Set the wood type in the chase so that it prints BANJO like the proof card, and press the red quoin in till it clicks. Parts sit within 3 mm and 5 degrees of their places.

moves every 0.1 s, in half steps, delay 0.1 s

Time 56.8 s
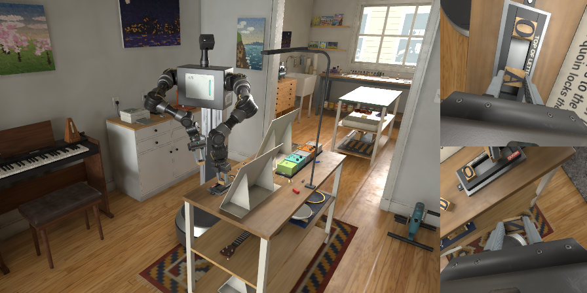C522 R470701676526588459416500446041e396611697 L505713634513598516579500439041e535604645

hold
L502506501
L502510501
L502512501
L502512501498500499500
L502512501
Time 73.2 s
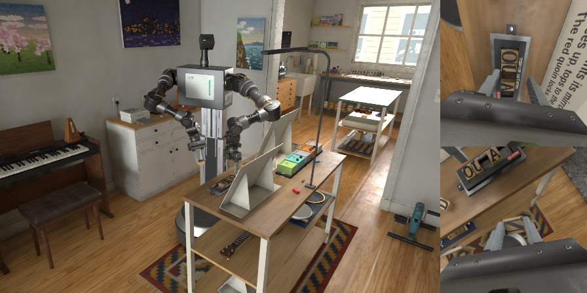C522 R470701676526588459416500446041e396611697 L518702646500600494567495426058e574611657

L527468493489540495500e524458504
L525466490488540497500e532460511
L523468492488540499500e538470519
L525468492488540499500e543476524
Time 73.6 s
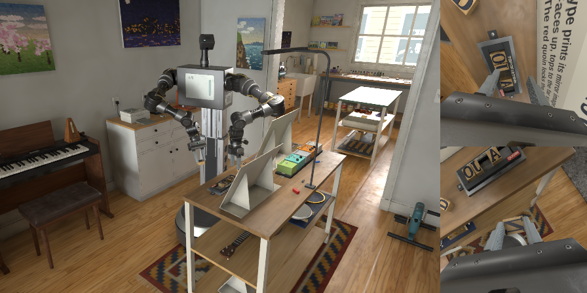C522 R470701676526588459416500446041e396611697 L524695644500599485544487411058e579604659

L525468492488540499500
L523468492489538501500
L523468492489538503500
L522466494489538503500
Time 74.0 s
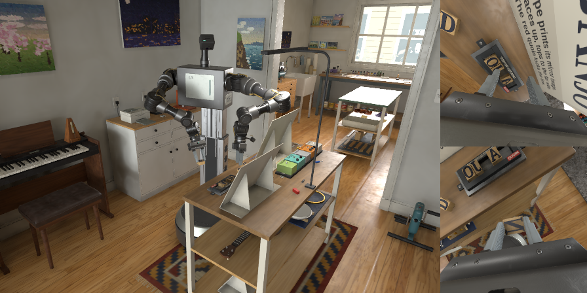C522 R470701676526588459416500446041e396611697 L528688643495597478517479404058e588600664

L522466494487540503500
L521466493489540503500
L520468495488540505500
L521468493490540506500
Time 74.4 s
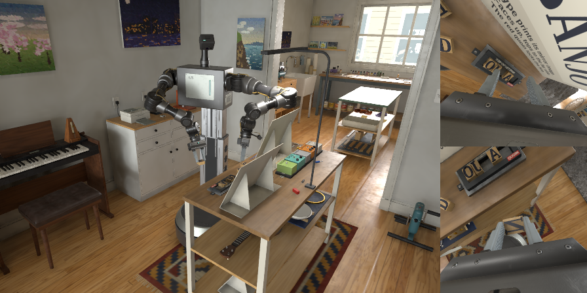C522 R470701676526588459416500446041e396611697 L533680641486595472491471405058e599596674

L522468496490540506500
L520466495490538508500
L521468498490540508500
L523468498492540506500
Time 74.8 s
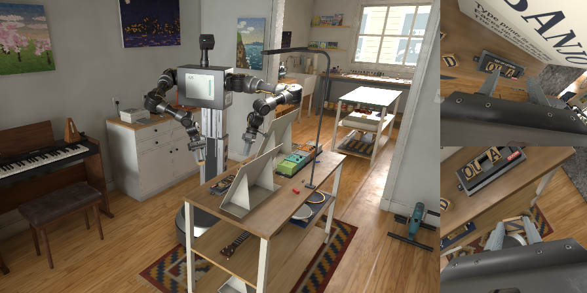C522 R470701676526588459416500446041e396611697 L537673640475592471467464413058e608592685

L525470501493540504500
L525470501493540504500
L526474505493542502500
L528474505494540500500
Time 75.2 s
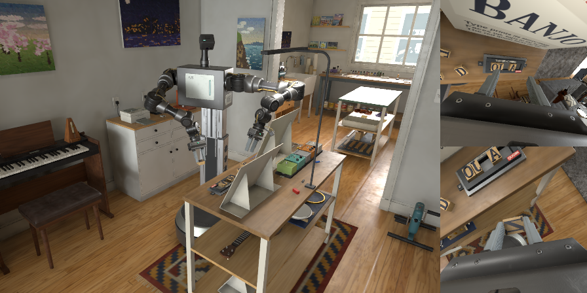C522 R470701676526588459416500446041e396611697 L542667640464590475445458428058e614589694

L529476508493540496500
L530478510491540494500
L531480515492540492500
L533482515492540492500
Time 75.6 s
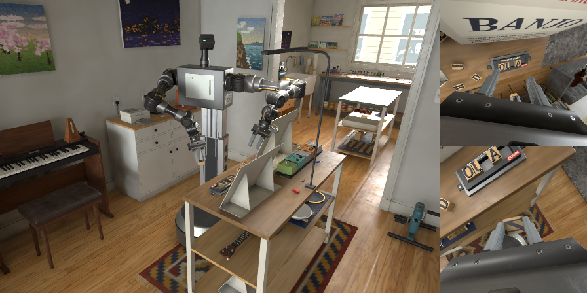C522 R470701676526588459416500446041e396611697 L548661642459589481427455449058e617588699

L533484515490538491500
L533484515488538491500
L533484515486538490500
L533484515486538492500
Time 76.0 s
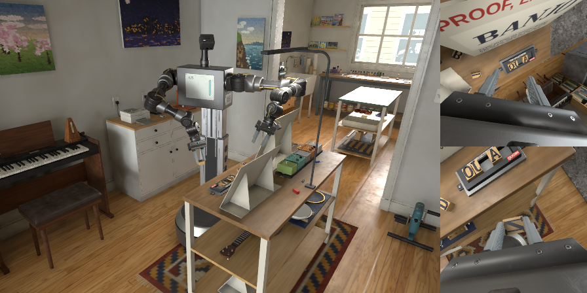C522 R470701676526588459416500446041e396611697 L554657645460591486413458474058e618586704

L533484515487538494500
L533484515487538494500
L533484515485538496500
L531484515485538496500
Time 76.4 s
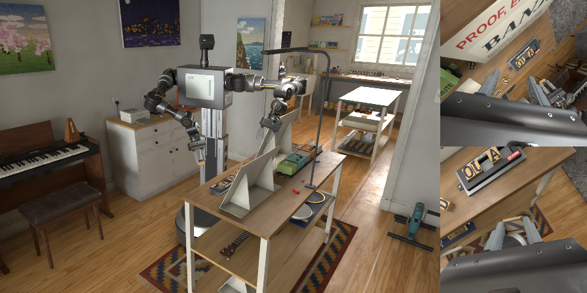C522 R470701676526588459416500446041e396611697 L561653648461591487408461502058e620585709

L531484515484538498500e507500529
L529484514485538500500e509500527
L531484515485538500500e509498527
L531484515485538502500e505492526
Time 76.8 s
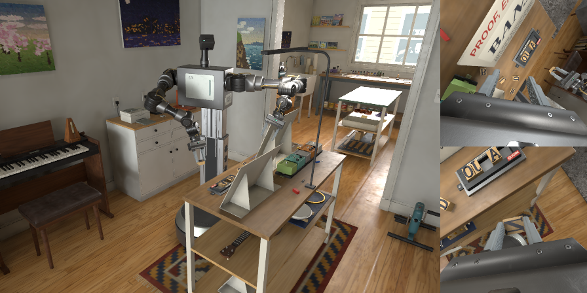C522 R470702676526588459416500446041e396611697 L568650651459590488412464531058e622584715

L529484514485538502500e507478527
L529486516484538504500e503474526
L532490519486538505500e504474524
L535494522486538506500e502476523
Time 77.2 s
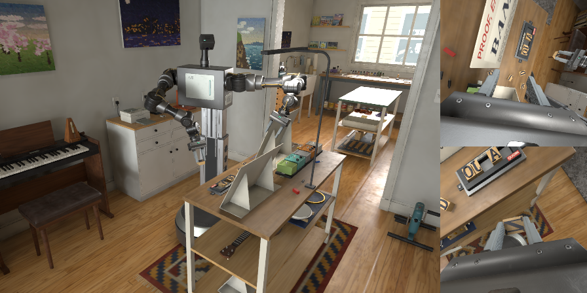C522 R470702676526588459416500446041e396611697 L574646654454588490424467557058e623581720

L542508528486538505500e502476523
L550524538488540505500
L559546549491536504500
L563566557491532502500
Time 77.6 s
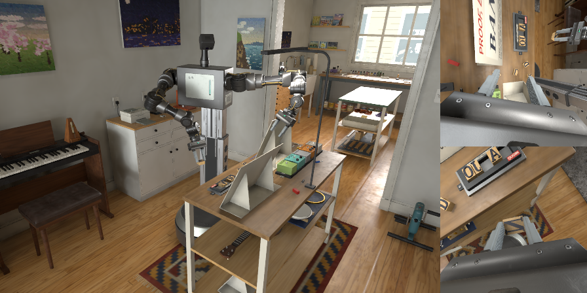C522 R470701676526588459416500446041e396611697 L582647660449586495444471578058e623577725

L563582559492528498500
L554590554493524496500
L538600542493524494500
L519604528491526494500e500522477
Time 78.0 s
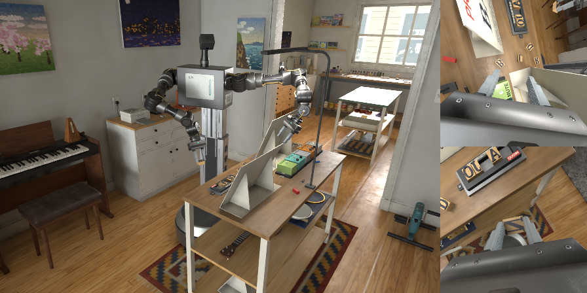C522 R470701676526588459416500446041e396611697 L594662671448586501461476589058e623575727

L497602510489528493500e499530466
L483600495487528494500e496530455
L469592485487528494500e493532448
L459582476487528494500
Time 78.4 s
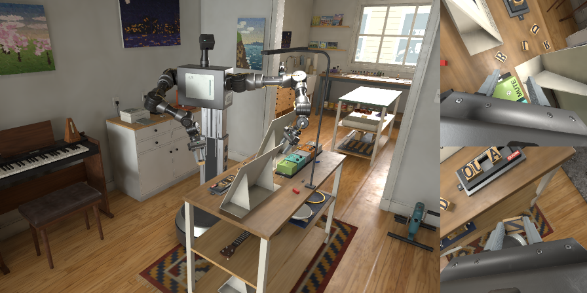C522 R470702676526588459416500446041e396611697 L595682674452588504479483596058e623580720

L452578470485528496500
L452576470484526498500
L454574473486524498500
L459570476488522499500
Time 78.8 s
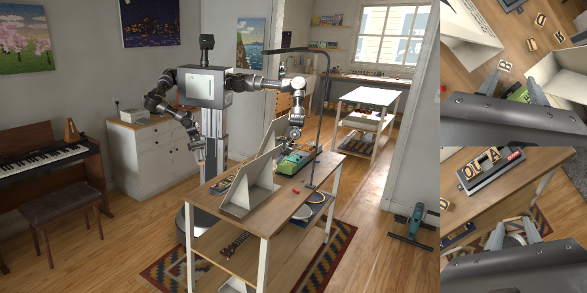C522 R470701676526588459416500446041e396611697 L586698668455589505498493600058e620588707

L472558482492516498500
L484542489494508498500
L494524498498502499500
hold
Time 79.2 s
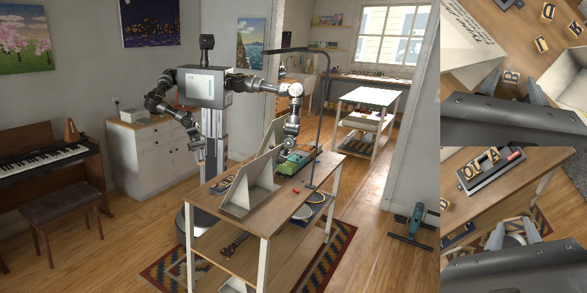C522 R470702676526588459416500446041e396611697 L580710665456590505509499600058e615594697

L500502500
hold
hold
hold
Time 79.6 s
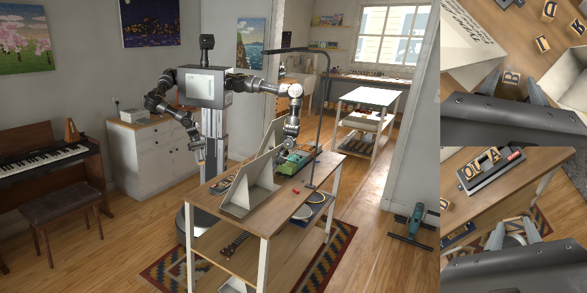C522 R470701676526588459416500446041e396611697 L580711665456590505509499600058e615595696

L500512500
L502522499
L502532499
L502536499498500499500
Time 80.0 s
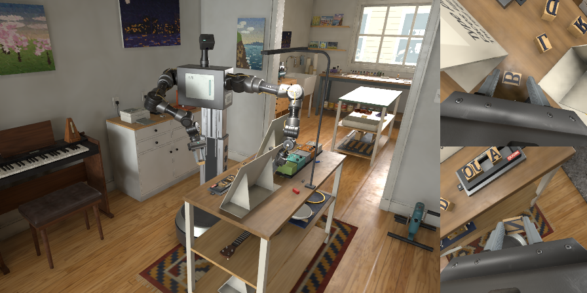C522 R470701676526588459416500446041e396611697 L580713665456590505509500600058e614596695

L502532499
L502526499
hold
hold
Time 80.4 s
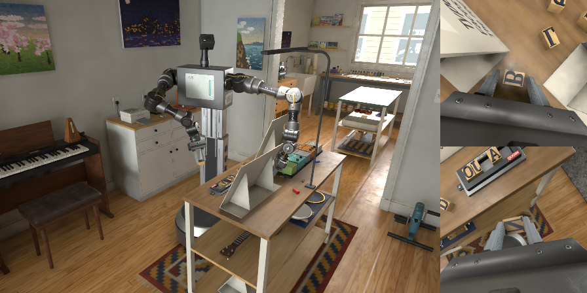C522 R470702676526588459416500446041e396611697 L580718664456590504509500600058e612600692

L500502500
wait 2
L500502500501502498473
hold
L500502500500500500500
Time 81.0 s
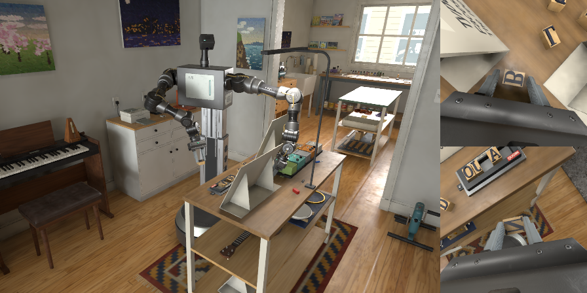C522 R470701676526588459416500446041e396611697 L580719664457590504510500599057e612600692

hold
hold
hold
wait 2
R487494501500506500500 L500488500
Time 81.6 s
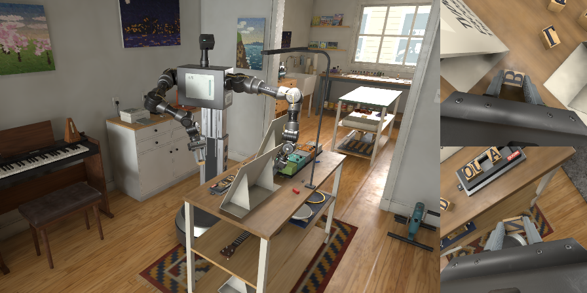C522 R470701676526588459416500446041e396611697 L580719664456590504510500600041e612600692

R473482501498512499500 L501468502
R452468501498520499500 L509446511506496500500
R433456502498526499500 L521430522515492500500
R418446503498534499500 L535422532522486502500
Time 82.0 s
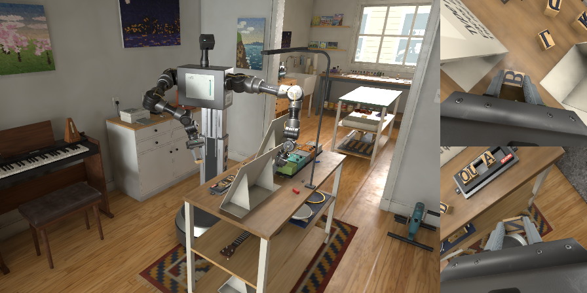C522 R465698677523587457412500452041e392609697 L581713665457590505509499600041e614596695

R410442502498538499500e465442499 L543416539526482503500
R406440501498538499500e467430499 L538408527521482506500
R406438501496538501500 L526396511511484507500e523464568
R404438501496540501500 L514388495502486507500e522466570
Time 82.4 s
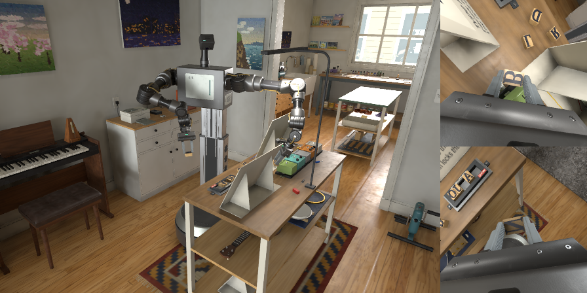C522 R447686677513586451403501475041e384598698 L589696671454588513498484599041e619588706

R404438503498542501500e492404500 L506384487496488507500e516468569
R401438504498542501500e497390503 L499386481492488506500e512472563
R403438505498540501500e506380510 L490390475490488506500
R405438505498540501500e499382518 L475396464491490504500
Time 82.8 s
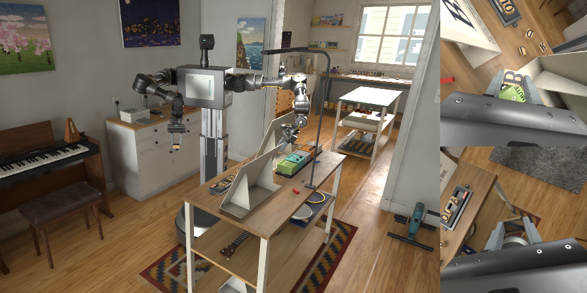C522 R428673678499585447400501502041e380581698 L591672669450586507489486598041e623581720

R405438505498540501500e489398526 L458406457493490502500
R403438505498540501500e475412532 L435424449498488501500
R401438504497540503500 L416444444502488501500
R403440505499540504500e474412543 L404470443505490497500
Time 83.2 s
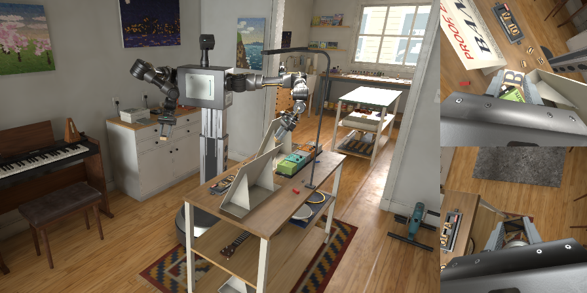C522 R409660680485583447404501529041e377561703 L583653661448586498481491598041e623580724

R405440505499540502500e476408551 L399488443507490496500
R405436505498540501500e468414558 L397500445509492496500
R409438508497538503500e461432558 L398506449509492496500
R415444508497536503500e462446554 L394506455507492496500
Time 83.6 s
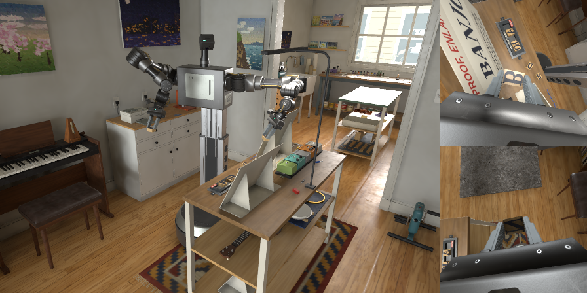C522 R390647681469582452416500554041e371545712 L563649650451587499475486596041e620584708

R424452506499532502500e468456549 L389502459505490497500
R443464505499524502500e475468539 L387498467504490499500
R464476505499516502500e484478527 L387498475502490499500
R483490502e494488515 L388496484500488500500
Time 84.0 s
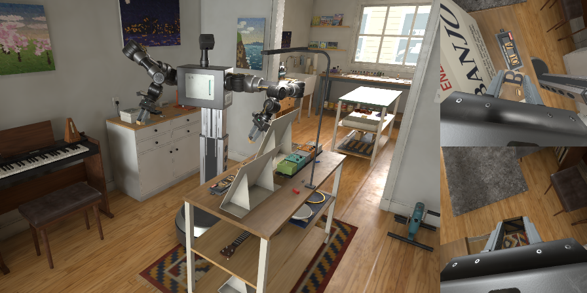C522 R375636683459581459430500571041e364537722 L541649642453588500468482593041e612588690

L386490492498488501500
L388488500495488503500
L388486507493488502500
R500502500 L387484513491488502500
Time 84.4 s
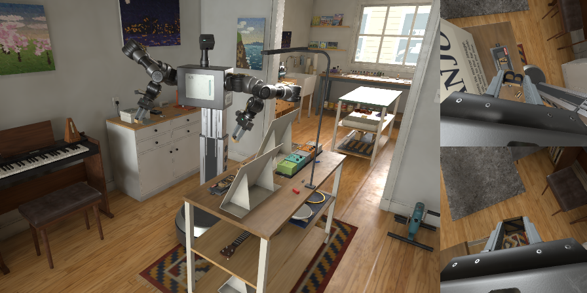C522 R373635683457581460432500574041e364536723 L518647641453588496461483590041e602591676

L386482516489488501500
L385482518489488501500e412488426
L388480517489488503500e405468429
Re501496502 L388480517489488503500e392446431
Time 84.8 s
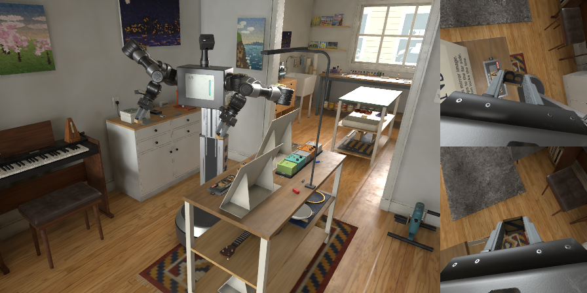C522 R373635683457581460432500574041e364536723 L495643644453587486453489588041e586591662

L388482517489488501500e382430437
L388482517489488501500e368424445
L389480517489488501500e360422458
L400482516492488500500e362420475
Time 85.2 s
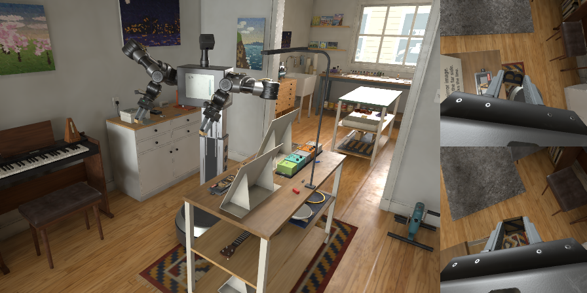C522 R373635683457581460432500574041e364536723 L472639647453585475446495584041e562579649

L411486513492490500500e375432487
L435490511494492500500e404452496
L459494507496494501500e437464502
L481496501e470474504
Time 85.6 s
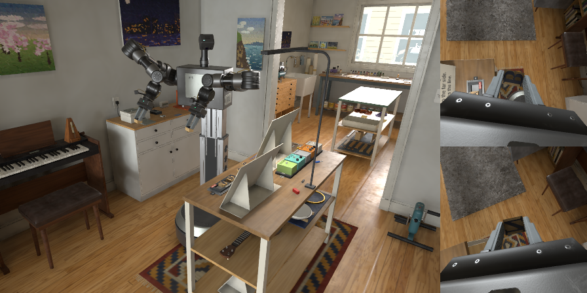C522 R372635683457581460432500574041e364536723 L453636651456583467440500580041e537567646

L496500501
hold
hold
hold
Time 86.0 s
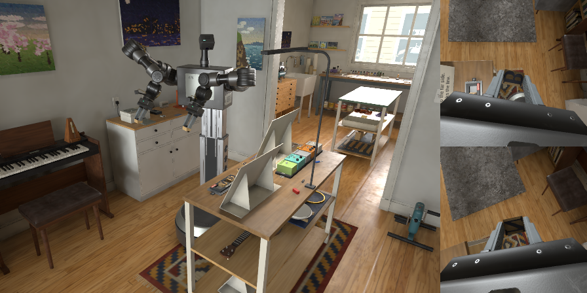C522 R373635683457581460432500574041e364536723 L451635651456583466439500579041e533564646

hold
B501500497
B504500490
B508500478
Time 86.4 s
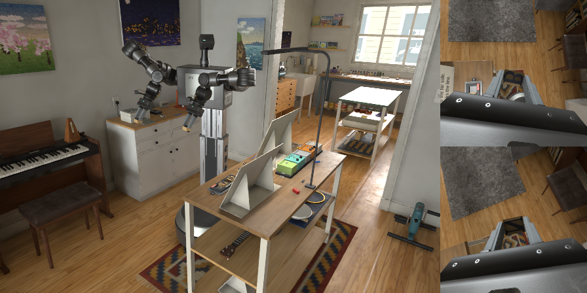C522 R372635683457581460432500574041e363536724 L451635651456583466439500579041e533564646

L497504497 B512500467
R494504499 B517499456
B521499447
L494504499 B523499440
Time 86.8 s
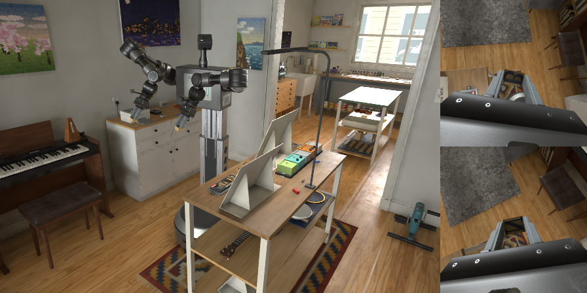C522 R362634689453581465440500580041e356536730 L437635649452583470447500585041e518564637

R498504500 B525498434
B527498428
B528498427
B529498425
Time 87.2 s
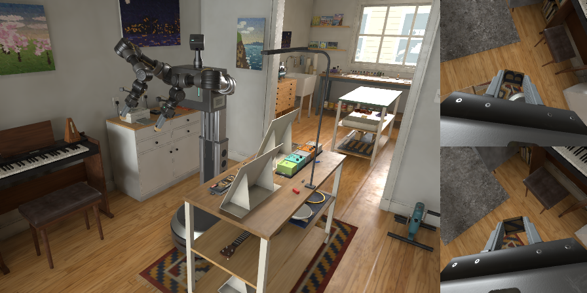C522 R340635704447581475457500590041e343536746 L405635650448583481466500594041e482564622

R504500502 L502500502 B530498423
B529498426
B527498429
B524498435
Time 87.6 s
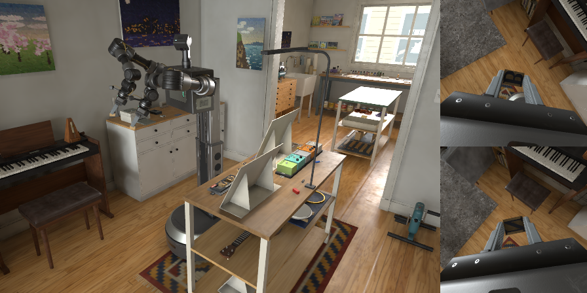C522 R316637728444582488480501598041e336534763 L367636660446584493488500599041e442564612

B522498443
L515498494 B519499452
L498504496 B516499460
L493506499 B512499469
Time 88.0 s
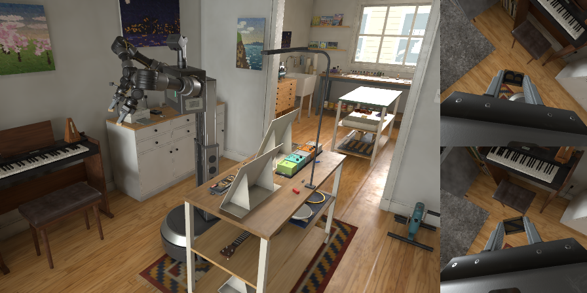C522 R309634747441581498497500600041e332533778 L347635672444583503506500600041e410564611

R502504499 B508499479
hold
R519494489 L518496492 B501499500
R518494487 B504499504
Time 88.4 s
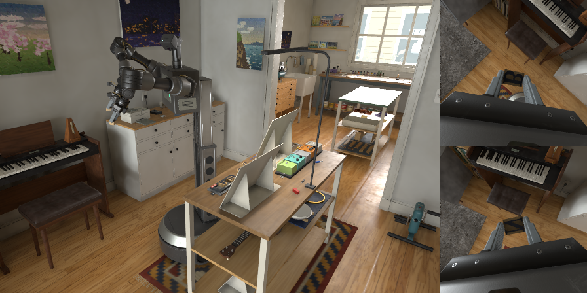C522 R303636756442581502504500600041e330533784 L336636678445583507513500599041e397564612

B508499507
B511499511
B514499515
B518500518
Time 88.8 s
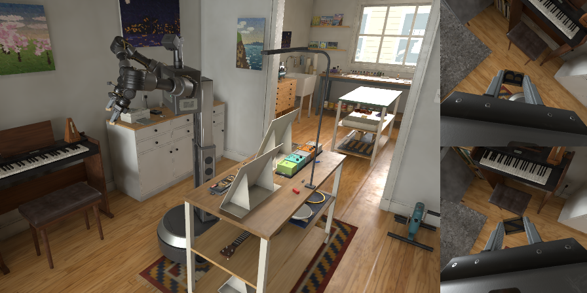C522 R304634752441581502503500600041e327533781 L338635674444583506512500599041e397564610

B522500522
B524500525
R513496487 L512502487 B527500529
B531501533
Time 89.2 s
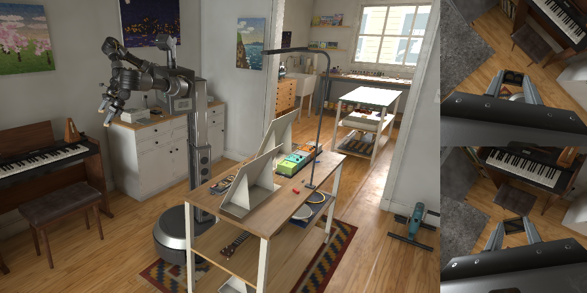C522 R293635741441581498497500600041e317533771 L331635665444583503506500600041e396564604

B534501537
B536501538
B539502540
R507500495 B542502543
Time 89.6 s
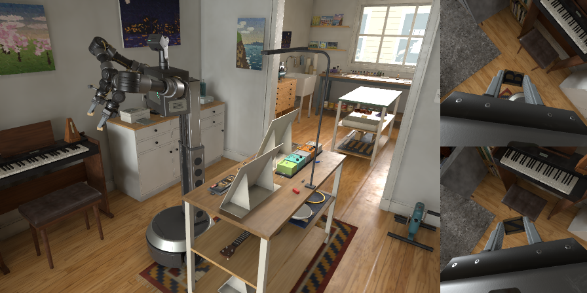C522 R282635720442581493488500599041e303533752 L327635648444583498497500600041e397564593

B545502544
B548503546
B550503548
R487510487 B553503549
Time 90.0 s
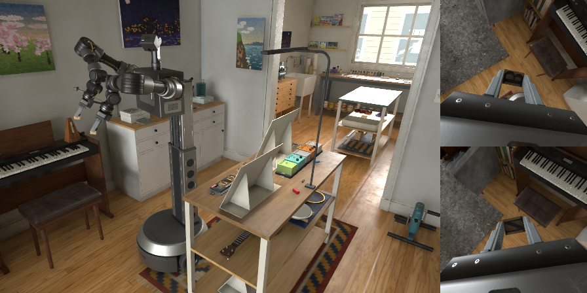C522 R272634691443581485475500597041e285534725 L326634627444583490484501599041e400566579

B556503550
L508498499 B558504552
B559504554
B561504554
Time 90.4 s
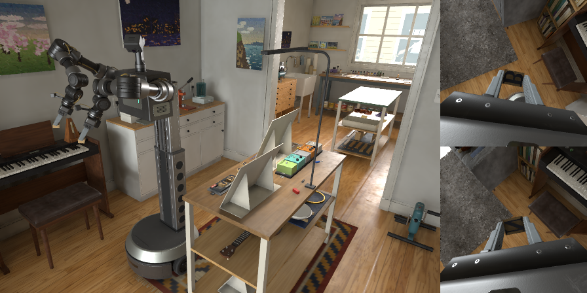C522 R259635652447581477460500592041e269535689 L322635597447583482468500595041e406566563

B562504554
B564504556
B565504556
B567504559
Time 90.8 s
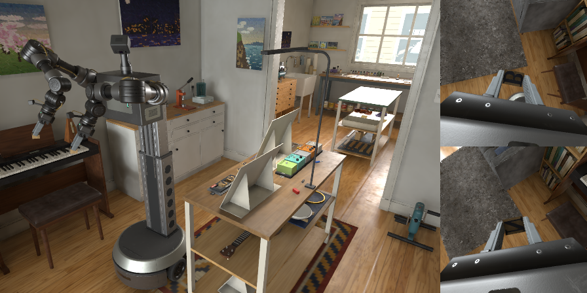C522 R255635607451581468445500583041e257535647 L327636563451583474452500588041e413565546

B568505560
B568505560
B569505559
B570505560
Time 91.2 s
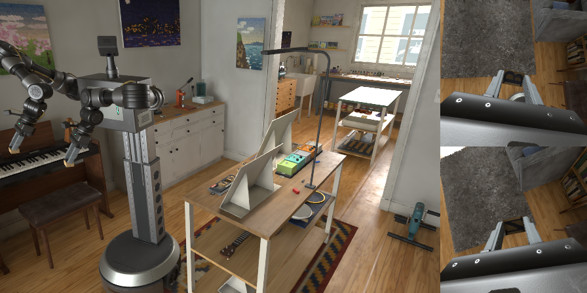C522 R259635559458581459430500571041e250534601 L339635530457583465437500577041e421562530

B572505562
B572505562
B572505563
B571505562
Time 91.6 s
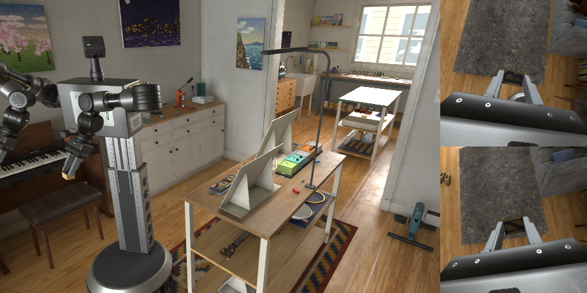C522 R270635512468581451417501556041e256534550 L354635499465583456423501563041e438563514

B571505563
B571505563
B571505561
B571505560
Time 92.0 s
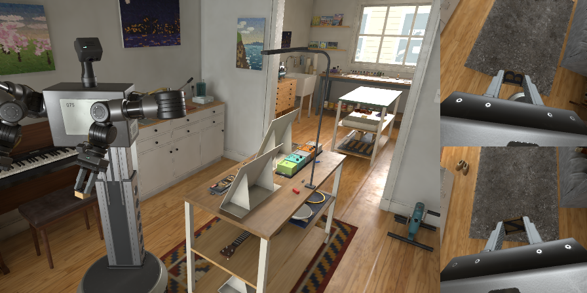C522 R297635465477581446408499538041e271534501 L382636469474583451411499546041e457562502

B569504558
B568504556
B568504557
B566504556
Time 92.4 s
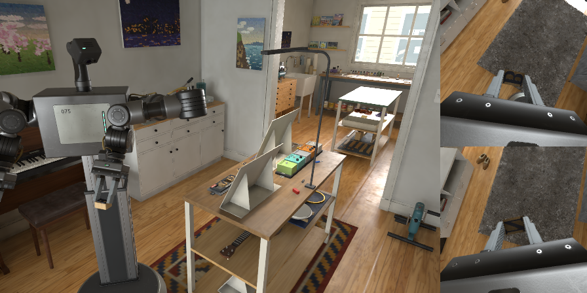C522 R326634429489581442402500519041e295535456 L408634450485583446404501528041e478563493

B565503554
B566503555
B566503555
B562503553
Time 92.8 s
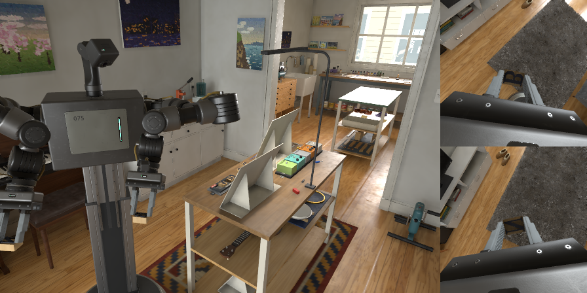C522 R368632402498580440400498501041e319537418 L445635437493582444401498510041e493562485

B558502550
B555502548
R437500454 B553502549
R458488453504514486500 L382506481506528494500 B550502547
